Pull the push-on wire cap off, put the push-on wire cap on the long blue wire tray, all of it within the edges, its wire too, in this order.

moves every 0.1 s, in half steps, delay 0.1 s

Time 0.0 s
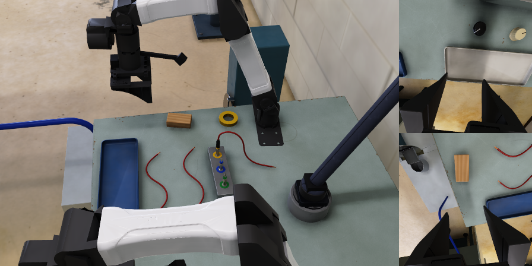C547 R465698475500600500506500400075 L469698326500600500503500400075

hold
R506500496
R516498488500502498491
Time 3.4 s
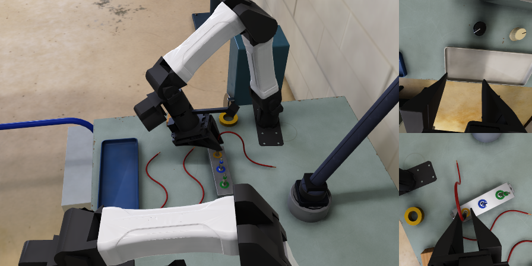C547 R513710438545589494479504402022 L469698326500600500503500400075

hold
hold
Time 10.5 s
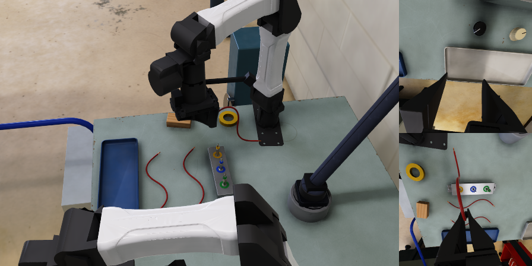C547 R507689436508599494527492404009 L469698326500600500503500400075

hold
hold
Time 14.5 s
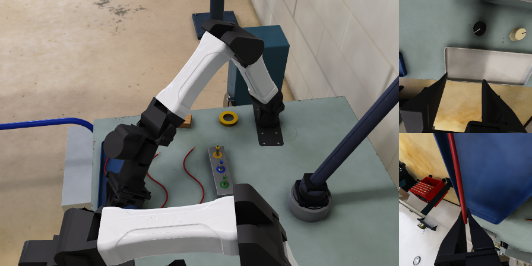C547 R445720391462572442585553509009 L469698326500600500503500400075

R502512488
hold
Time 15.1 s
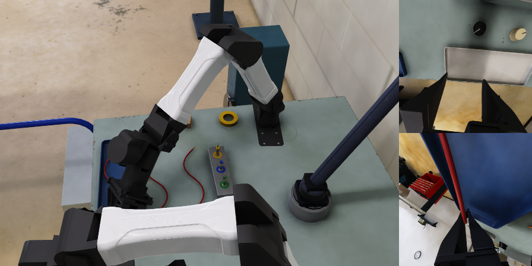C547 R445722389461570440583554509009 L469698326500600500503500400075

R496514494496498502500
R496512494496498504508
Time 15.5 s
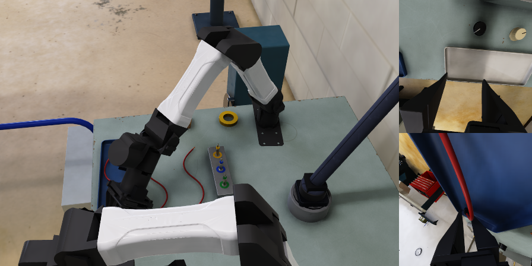C547 R445724389460567438582556508017 L469698326500600500503500400075

R506502504500500498500
R510498506500500498503
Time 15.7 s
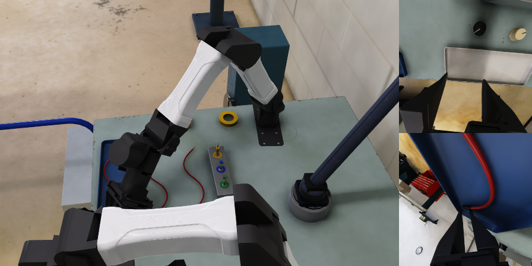C547 R445724389460567437582557508017 L469698326500600500503500400075

R514490514502500498500
R518478522504498496507
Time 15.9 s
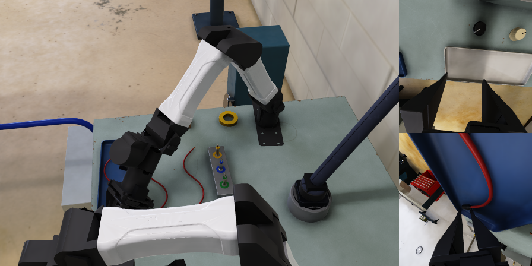C547 R445724389460567437582557508020 L469698326500600500503500400075

R521462526508498494500
R521448530514496492509
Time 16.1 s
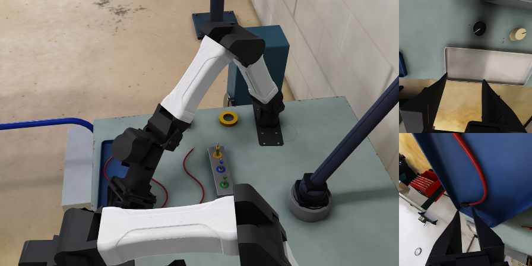C547 R447721391461568438583555509027 L469698326500600500503500400075

R521438530520494488500
R521432530524494486506
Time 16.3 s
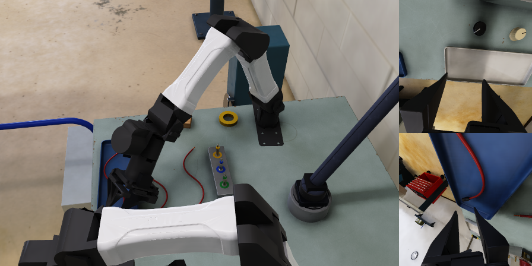C547 R449716394464572441584553513036 L469698326500600500503500400075

R519432526524494486500
R517438526522496486503
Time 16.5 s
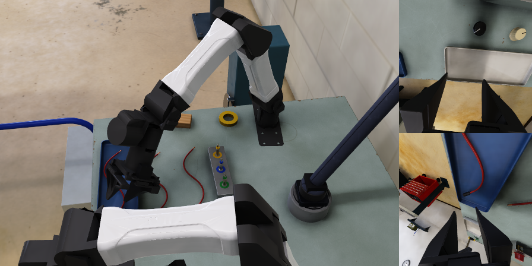C547 R451710397468578447586547519042 L469698326500600500503500400075

R514450520518496490500
R510468512512498494500
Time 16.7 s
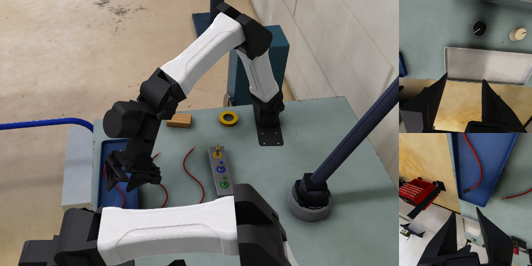C547 R452704399472583452588543523045 L469698326500600500503500400075

R504484508506498496500
hold
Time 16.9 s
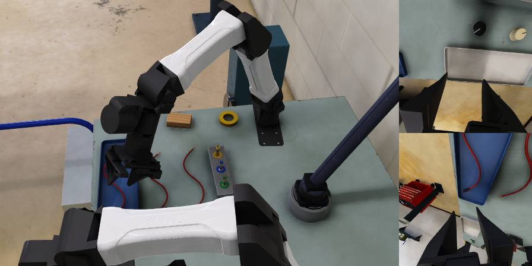C547 R453702400474585454588540525045 L469698326500600500503500400075

hold
hold
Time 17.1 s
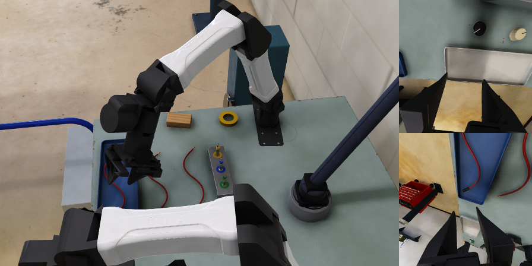C547 R453701400475585455588540525045 L469698326500600500503500400075

R500500500502500500500
hold
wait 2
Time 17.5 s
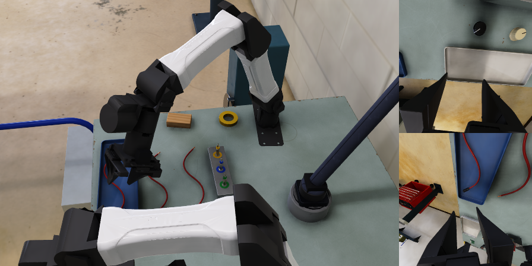C547 R453701400474586455588540526045 L469698326500600500503500400075

R502502500
hold
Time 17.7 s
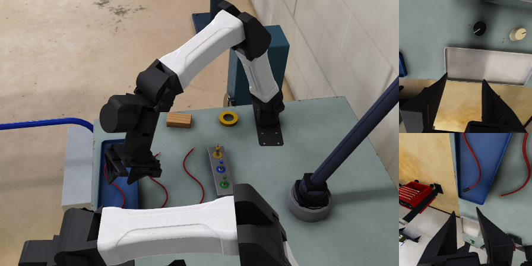C547 R453701400474586455588540526045 L469698326500600500503500400075

hold
hold
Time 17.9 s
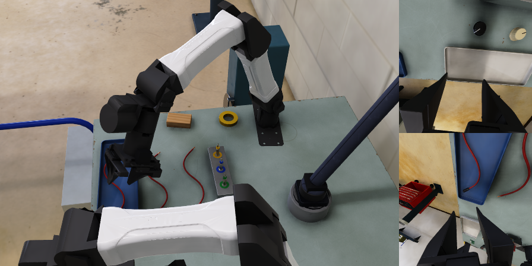C547 R453701400474586455588540526045 L469698326500600500503500400075

hold
hold
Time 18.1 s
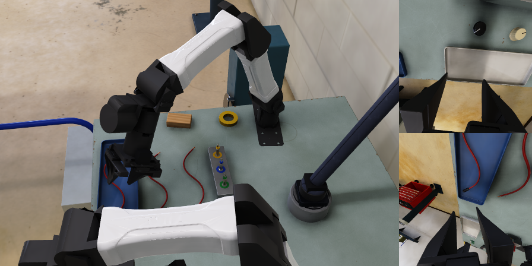C547 R453701400475586455588540526045 L469698326500600500503500400075

done
